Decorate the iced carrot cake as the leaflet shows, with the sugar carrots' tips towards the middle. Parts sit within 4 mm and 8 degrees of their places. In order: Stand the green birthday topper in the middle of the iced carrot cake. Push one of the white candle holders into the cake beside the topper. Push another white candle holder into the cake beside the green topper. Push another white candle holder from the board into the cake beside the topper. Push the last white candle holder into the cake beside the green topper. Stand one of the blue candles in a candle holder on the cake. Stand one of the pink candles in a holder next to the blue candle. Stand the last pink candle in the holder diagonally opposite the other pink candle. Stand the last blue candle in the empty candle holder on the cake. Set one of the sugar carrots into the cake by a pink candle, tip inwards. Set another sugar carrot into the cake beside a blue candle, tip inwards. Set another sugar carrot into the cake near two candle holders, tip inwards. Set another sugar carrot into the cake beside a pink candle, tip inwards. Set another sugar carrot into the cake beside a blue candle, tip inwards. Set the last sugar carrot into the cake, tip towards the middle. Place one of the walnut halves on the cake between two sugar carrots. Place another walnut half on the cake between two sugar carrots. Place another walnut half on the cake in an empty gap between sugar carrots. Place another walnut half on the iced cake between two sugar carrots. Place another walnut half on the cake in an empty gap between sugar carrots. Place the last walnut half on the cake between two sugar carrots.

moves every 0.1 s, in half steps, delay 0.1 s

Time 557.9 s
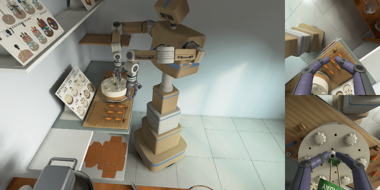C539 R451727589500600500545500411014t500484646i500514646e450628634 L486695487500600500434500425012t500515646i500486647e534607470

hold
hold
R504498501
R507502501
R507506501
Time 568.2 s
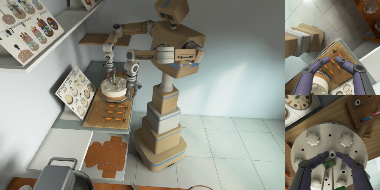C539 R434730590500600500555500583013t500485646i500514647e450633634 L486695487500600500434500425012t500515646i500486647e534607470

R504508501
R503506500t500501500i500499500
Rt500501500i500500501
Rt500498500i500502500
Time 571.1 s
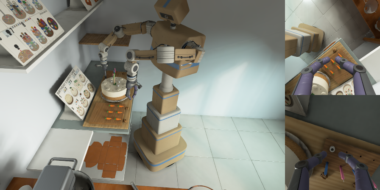C539 R413745630500600500479500598029t500477646i500522647e452639649 L486695487500600500434500425012t500515646i500486647e534607470

R504496498
R506496497
hold
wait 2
R504514501t500501500i500498500
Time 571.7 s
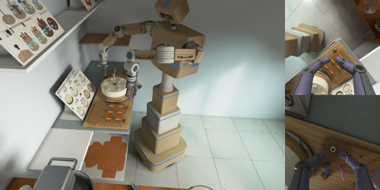C539 R413745630500600500479500598029t500477646i500522647e452639649 L486695487500600500434500425012t500515646i500486647e534607470

R504534501500502500500i500499500
R504542501t500505498i500494498
R506536500t500501500i500499500
R504518501t500503499i500495498
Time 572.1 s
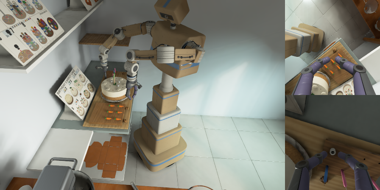C539 R413752630500600500480500598025t500479646i500520647e452644646 L486695487500600500434500425012t500515646i500486647e534607470

R504504501t500503499i500495498
Rt500501500i500498500
R504496498t500503501i500498502
Ri500499502
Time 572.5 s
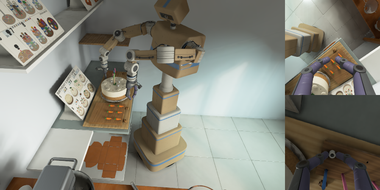C539 R413754630500600500480500598017t500482645i500516645e453646645 L486695487500600500434500425012t500515646i500486647e534607470

Rt500504501i500497501
Rt500505500i500495500
Rt500501499i500498499
Rt500504498i500493497
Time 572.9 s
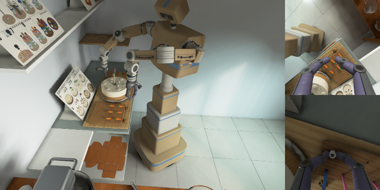C539 R413754630500600500480500598013t500486647i500515647e453646645 L486695487500600500434500425012t500515646i500486647e534607470

Ri500492497
Rt500505498
hold
hold
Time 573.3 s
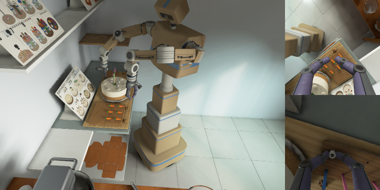C539 R413755630500600500480500598012t500485646i500514647e453646645 L486695487500600500434500425012t500515646i500486647e534607470

hold
hold
R504494501
hold
hold
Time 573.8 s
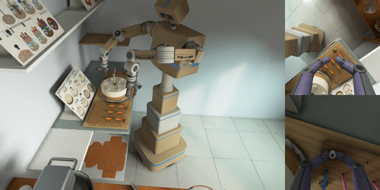C539 R413754630500600500480500598012t500486646i500514647e453646645 L486695487500600500434500425012t500515646i500486647e534607470

hold
R506476500t500504499i500494498
R506454497t500503499i500495498
R508432488501500501500i500496498
R514420474t500502499
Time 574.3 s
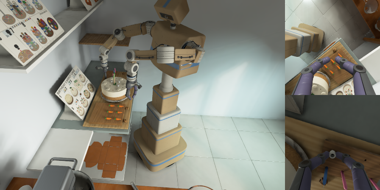C539 R413750630500600500480500598012t500485646i500514647e452642647 L486695487500600500434500425012t500515646i500486647e534607470

R522404457501500499500i500496499
R526392441
R531392430i500497499
R535402417
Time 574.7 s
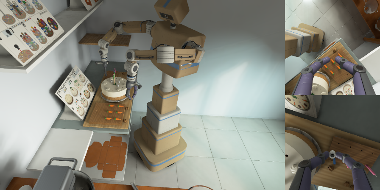C539 R416732622499600500480500598013t500485646i500514647e451629651 L486695487500600500434500425012t500515646i500486647e534607470

R542432401
R547464387
R551492380t500502500
R551506377
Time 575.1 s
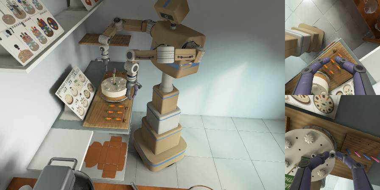C539 R424718599499600500480500598013t500485646i500514647e450622637 L486695487500600500434500425012t500515646i500486647e534607470

R547518390
R542526407
R528530441
R515530473
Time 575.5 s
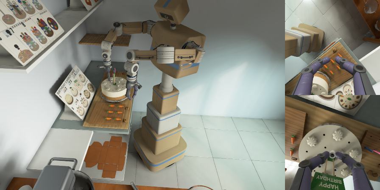C539 R432723578500600501480499598013t500485646i500514647e452627620 L486696487500600500434500425012t500515646i500486647e534607470

R506520494
hold
hold
hold
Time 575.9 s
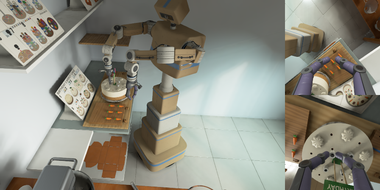C539 R433726576500600501480499598013t500485646i500514647e452629619 L486695487500600500434500425012t500515646i500486647e534607470

hold
hold
hold
R503498503
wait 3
R501500501
R503504500
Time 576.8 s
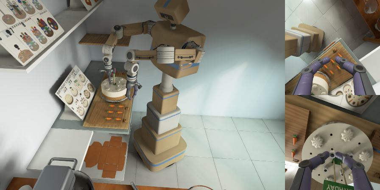C539 R433726576500600500480500598013t500485646i500514647e452629619 L486695487500600500434500425012t500515646i500486647e534607470

R503506500
R503508500
R503508500
R503508503
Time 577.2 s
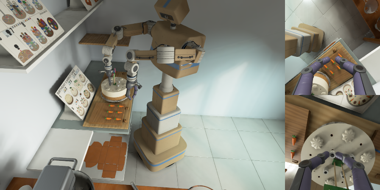C539 R433729575500600500480500598013t500485646i500514647e453631618 L486695487500600500434500425012t500515646i500486647e534607470

R503508503
R503508503
R504508501
R504508501
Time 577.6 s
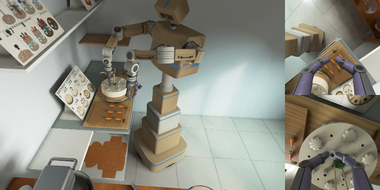C539 R433731576500600501480499598013t500485646i500514647e453632618 L486695487500600500434500425012t500515646i500486647e534607470

R501506501t500501500i500499500
Rt500501500i500499500
Rt500498500i500502500
Rt500495500i500504500
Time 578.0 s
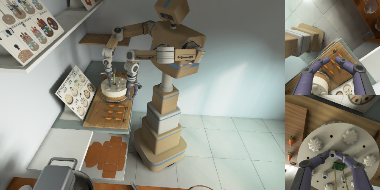C539 R433732576500600500480500598014t500485647i500515647e453633617 L486695487500600500434500425012t500515646i500486647e534607470

Rt500493500i500506500
Rt500496500
hold
Ri500501500
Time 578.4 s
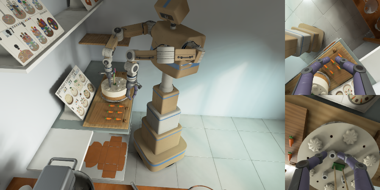C539 R433732576500600500480500598026t500479647i500521647e453633617 L486695487500600500434500425012t500515646i500486647e534607470

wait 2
R504478501499500499500
R504458507497502500500t500502499i500498499
R501444525497514500500t500503499i500497499
R500448552500530500500t500501500i500499500
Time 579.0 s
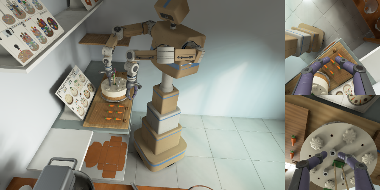C539 R433727576500600499481501598024t500480646i500520646e452629622 L486696487500600500434500425012t500515646i500486647e534607470

R496466588501540499500t500502500i500498500
R493486618501544499500
R492500630500546497500t500501500i500499500
R492506630501548499500t500499500
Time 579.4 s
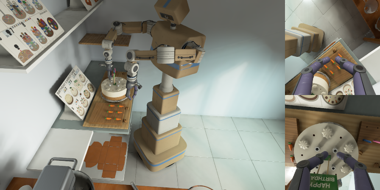C539 R432722592500600499505501600020t500482646i500518646e450627637 L486696487500600500434500425012t500515646i500486647e534607470

R493524623501548499500t500499500i500501500
R496542618501546499500
R495554598500542500500
R496556579500536500500
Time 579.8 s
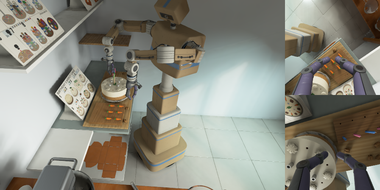C539 R430728620501600499542500591021t500481646i500519646e454631662 L486695487500600500434500425012t500515646i500486647e534607470

R500550550501522501500
R502540521501510501500
R503520503
R503504500
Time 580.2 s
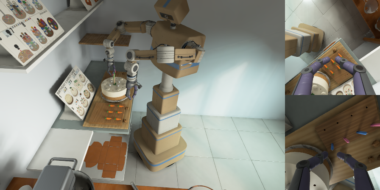C539 R429738629501600500554500584022t500481646i500519646e455635664 L486695487500600500434500425012t500515646i500486647e534607470

hold
hold
hold
hold
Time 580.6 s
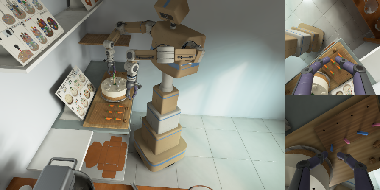C539 R429739629500600500554500584022t500481646i500519646e455636665 L486695487500600500434500425012t500515646i500486647e534607470

R503496497
R504496496
hold
hold
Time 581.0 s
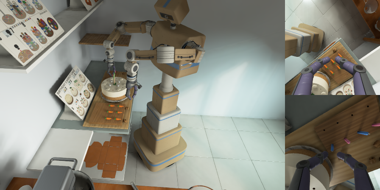C539 R429739629500600500554500584022t500481646i500519646e455636664 L486695487500600500434500425012t500515646i500486647e534607470

hold
R503510500t500502499i500498499
R503526500t500505498i500494498
R503538500t500501500i500498500
R501540499501502501500t500502500i500497500
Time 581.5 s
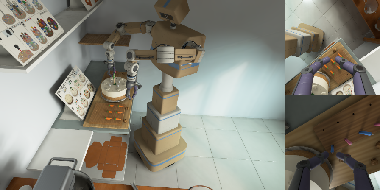C539 R429743629501600500554500584015t500484645i500516645e455638663 L486695487500600500434500425012t500515646i500486647e534607470

R504536498t500499501i500501501
R504526498t500503499i500496499
R503514500499500501500t500500501i500499500
Rt500503499i500495499
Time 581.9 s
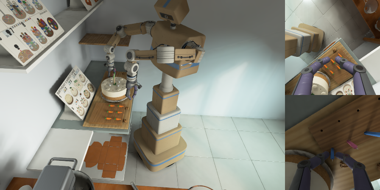C539 R429750629500600500555499584013t500485645i500514645e455642660 L486695487500600500434500425012t500515646i500486647e534607470

R503496500t500500501i500499500
Rt500503499i500497499
Rt500503501i500498502
Rt500504501
Rt500501501i500501501
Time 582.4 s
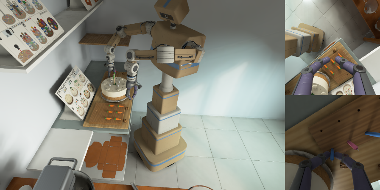C539 R429750629500600500555500583008t500488646i500511646e455643660 L486695487500600500434500425012t500515646i500486647e534607470

Rt500501499i500497498
Ri500496497
Rt500504499i500493498
Rt500504499i500495499
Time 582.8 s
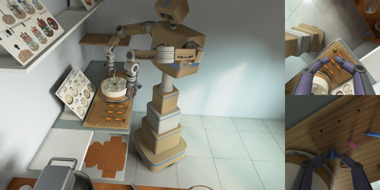C539 R429750629500600500555500583006t500488646i500511646e455643660 L486695487500600500434500425012t500515646i500486647e534607470

hold
hold
R503478500
R504456498
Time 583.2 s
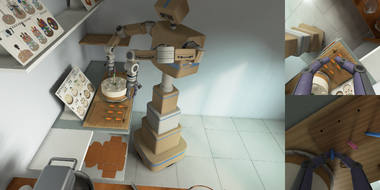C539 R429750629500600500555500583005t500489646i500510646e455643660 L486695487500600500434500425012t500515646i500486647e534607470

R505436491
R505422483t500503499i500496499e492456500
R508406469t500502499i500497499
R509394459
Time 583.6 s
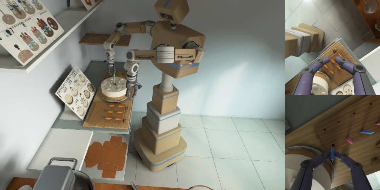C539 R429739627499600500555501584006t500489646i500510647e455636663 L486695487500600500434500425012t500515646i500486647e534607470

R511388445
R513398432e486444454
R516432408e480454420
R517466389
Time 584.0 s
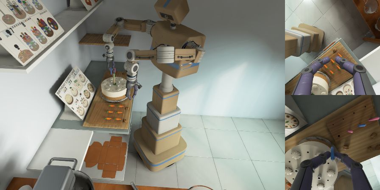C539 R431718617499600499555501583006t500488646i500511647e453625660 L486695487500600500434500425012t500515646i500486647e534607470

R519488385501498499500
R517500401
R513512435
R508520469
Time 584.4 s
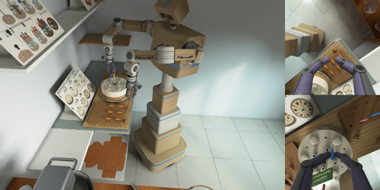C539 R433714595500600501554499584006t500488646i500511647e450622641 L486696487500600500434500425012t500515646i500486647e534607470

R505516491
hold
hold
hold
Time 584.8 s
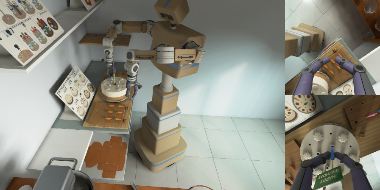C539 R434718590500600500554500584006t500488646i500511647e450625636 L486695487500600500434500425012t500515646i500486647e534607470

hold
hold
R503498503
hold
hold
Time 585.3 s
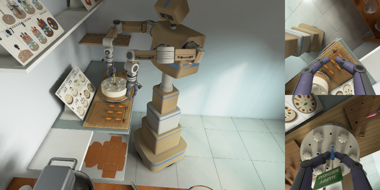C539 R434718591500600500554500584006t500488646i500511647e450625636 L486695487500600500434500425012t500515646i500486647e534607470

hold
Rt500504499i500492497
Rt500506498i500490496
Ri500489495
Rt500507497
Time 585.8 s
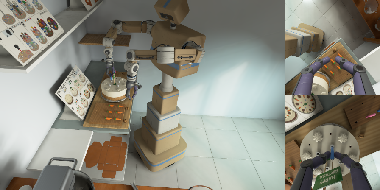C539 R434718591500600500554500584005t500489646i500510646e450625636 L486695487500600500434500425012t500515646i500486647e534607470

hold
hold
R504498501
R506502500
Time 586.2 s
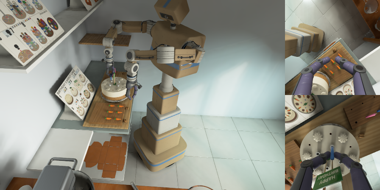C539 R434718591500600500554500584004t500489646i500509646e450625636 L486695487500600500434500425012t500515646i500486647e534607470

R507506498
R504506498
R503504500
R504502501
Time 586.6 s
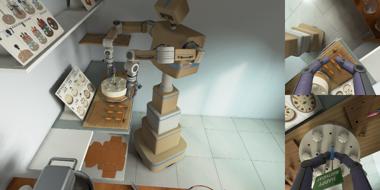C539 R434720590500600500554500584004t500489646i500509646e450626636 L486695487500600500434500425012t500515646i500486647e534607470

R504504501
R504506501
R503508500
R503510500
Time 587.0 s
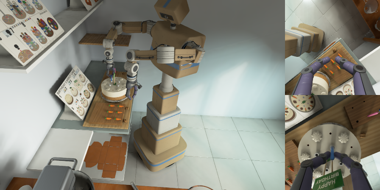C539 R435721590500600500554500584004t500489646i500509646e450626636 L486695487500600500434500425012t500515646i500486647e534607470

R501506501t500503499i500495498
Rt500499500i500499500
Rt500498500i500502500
R504498501t500496500i500504500
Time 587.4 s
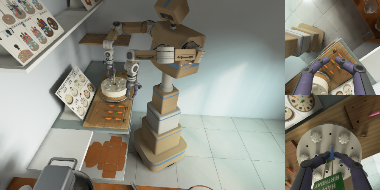C539 R434722591500600500554500584006t500487646i500510646e450628636 L486695487500600500434500425012t500515646i500486647e534607470

Rt500494500i500507500
Rt500495500
R503496500t500498500
hold
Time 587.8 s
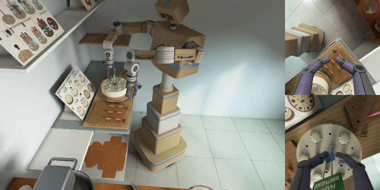C539 R434723591500600500554500584018t500482646i500516646e450628636 L486695487500600500434500425012t500515646i500486647e534607470

hold
hold
R503476500
R504452501499502501500
R503430506500508503500e502450507
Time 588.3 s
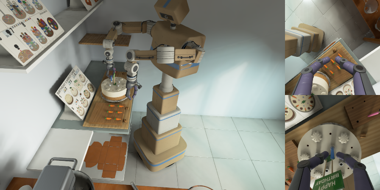C539 R434718591500600500555500584019t500482646i500517646e450625637 L486695487500600500434500425012t500515646i500486647e534607470

R503426520501516501500t500499500i500501500e503442514
R501448562503528503500e507448542
R500478608504540504500e509474580
R498502636507546504500e514498599
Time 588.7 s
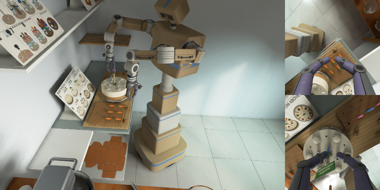C539 R434709599497600501566501575020t500481646i500518646e451616642 L486696487500600500434500425012t500515646i500486647e534607470

R496512637507546504500e518512594
R497536627507546504500e520524583
R499558617507546504500e520540569
R498574609509546503500
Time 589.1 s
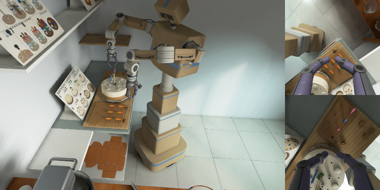C539 R433716629496600507589501545021t500481646i500518647e456620667 L486695487500600500434500425012t500515646i500486647e534607470

R497578608509546503500
R497568610509544503500
R499556620509544503500
R497540622506542503500
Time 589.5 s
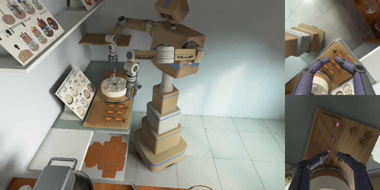C539 R432729650498599513598499518021t500481646i500518647e459627674 L486696487500600500434500425012t500515646i500486647e534607470

R497528610506538503500
R499526574504526501500
R502528535504512501500e503524500
R502518510501504501500
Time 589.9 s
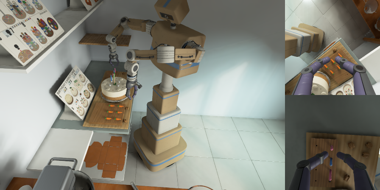C539 R432738670501599517600500495021t500481646i500518647e464632681 L486695487500600500434500425012t500515646i500486647e534607470

hold
hold
hold
hold
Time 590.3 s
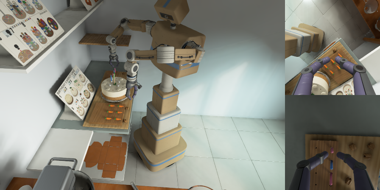C539 R432739670501599517600500494021t500481646i500518647e464633681 L486695487500600500434500425012t500515646i500486647e534607470

R504498498
R504506498t500503499i500497499
R504518498t500505498i500493498
R503530500t500502499i500498499
R501540499501498501500t500499501i500501501
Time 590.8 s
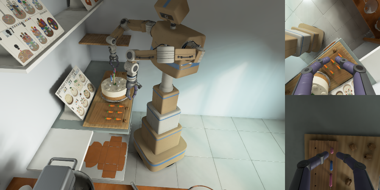C539 R432741670501599517600500494015t500484645i500516646e464634680 L486695487500600500434500425012t500515646i500486647e534607470

R503540500t500500501i500500501
R504532498t500503499i500496499
R504520498t500502500i500498500
R503508500t500500501i500501501
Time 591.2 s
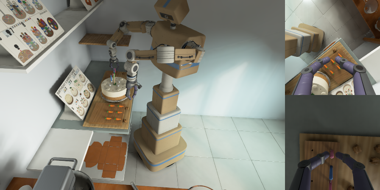C539 R432749670501598518600500495013t500485645i500514646e462639677 L486695487500600500434500425012t500515646i500486647e534607470

Ri500502501
hold
Rt500506500i500495500
Ri500495500
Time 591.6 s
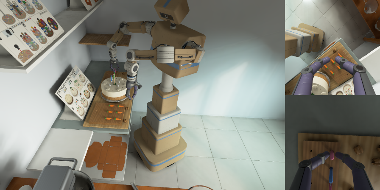C539 R432751670501598518600500495013t500485646i500514647e462640676 L486695487500600500434500425012t500515646i500486647e534607470

Rt500506500i500495500
Rt500502499i500498499
Rt500505498i500493497
hold
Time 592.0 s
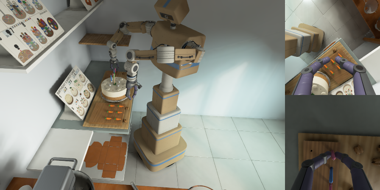C539 R432751670500598518600500495006t500490646i500512647e462640676 L486695487500600500434500425012t500515646i500486647e534607470

Rt500505498i500492497
R504496498
hold
Rt500505498
hold
